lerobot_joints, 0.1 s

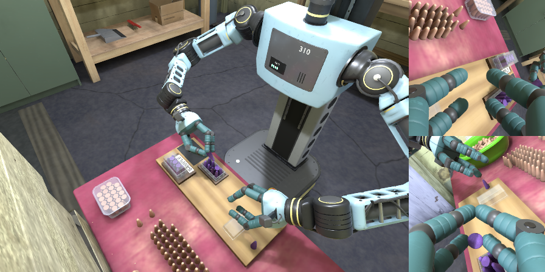R joints 46 43 -57 102 114 -45 62, 476 9 163, 7 93 -35, 84 -25 -48, 0, tips 19 -8 130, 19 5 130, -19 13 131, -19 -16 131. L joints 28 65 -35 105 112 -47 87, 517 188 146, 37 -78 -51, -39 -63 67, 18, tips 19 17 131, 19 -17 131, -19 -17 131, -19 17 131. Torso joints 436. Base. Camera 760 349 710, -43 -52 -73, -78 63 0
{"right_j1.pos": 45.9, "right_j2.pos": 43.0, "right_j3.pos": -56.7, "right_j4.pos": 101.7, "right_j5.pos": 113.5, "right_j6.pos": -45.4, "right_j7.pos": 61.9, "right_grip.pos": 0, "right_thumb_x.pos": 18.6, "right_thumb_y.pos": -7.8, "right_thumb_z.pos": 130.3, "right_index_x.pos": 18.6, "right_index_y.pos": 5.3, "right_index_z.pos": 130.4, "right_middle_x.pos": -18.6, "right_middle_y.pos": 12.7, "right_middle_z.pos": 131.0, "right_ring_x.pos": -18.6, "right_ring_y.pos": -15.9, "right_ring_z.pos": 131.1, "left_j1.pos": 28.4, "left_j2.pos": 65.3, "left_j3.pos": -35.2, "left_j4.pos": 105.1, "left_j5.pos": 112.1, "left_j6.pos": -47.0, "left_j7.pos": 87.2, "left_grip.pos": 16, "left_thumb_x.pos": 18.6, "left_thumb_y.pos": 17.2, "left_thumb_z.pos": 131.0, "left_index_x.pos": 18.6, "left_index_y.pos": -17.2, "left_index_z.pos": 131.2, "left_middle_x.pos": -18.6, "left_middle_y.pos": -17.2, "left_middle_z.pos": 131.0, "left_ring_x.pos": -18.6, "left_ring_y.pos": 17.4, "left_ring_z.pos": 131.0, "t1.pos": 436.5, "forward.pos": 0.0, "left.pos": 0.0, "turn_left.pos": 0.0}

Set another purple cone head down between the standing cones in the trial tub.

{"right_j1.pos": 52.5, "right_j2.pos": 42.4, "right_j3.pos": -61.8, "right_j4.pos": 101.7, "right_j5.pos": 108.3, "right_j6.pos": -49.9, "right_j7.pos": 62.6, "right_grip.pos": 0, "right_thumb_x.pos": 18.6, "right_thumb_y.pos": -6.0, "right_thumb_z.pos": 129.5, "right_index_x.pos": 18.6, "right_index_y.pos": 1.6, "right_index_z.pos": 128.8, "right_middle_x.pos": -18.6, "right_middle_y.pos": 7.4, "right_middle_z.pos": 129.3, "right_ring_x.pos": -18.6, "right_ring_y.pos": -11.0, "right_ring_z.pos": 129.7, "left_j1.pos": 33.4, "left_j2.pos": 66.8, "left_j3.pos": -38.4, "left_j4.pos": 105.8, "left_j5.pos": 102.2, "left_j6.pos": -51.2, "left_j7.pos": 89.5, "left_grip.pos": 16, "left_thumb_x.pos": 18.6, "left_thumb_y.pos": 16.6, "left_thumb_z.pos": 131.2, "left_index_x.pos": 18.6, "left_index_y.pos": -17.2, "left_index_z.pos": 131.1, "left_middle_x.pos": -18.6, "left_middle_y.pos": -17.3, "left_middle_z.pos": 131.0, "left_ring_x.pos": -18.6, "left_ring_y.pos": 17.5, "left_ring_z.pos": 131.0, "t1.pos": 436.7, "forward.pos": 0.0, "left.pos": -0.1, "turn_left.pos": 0.0}
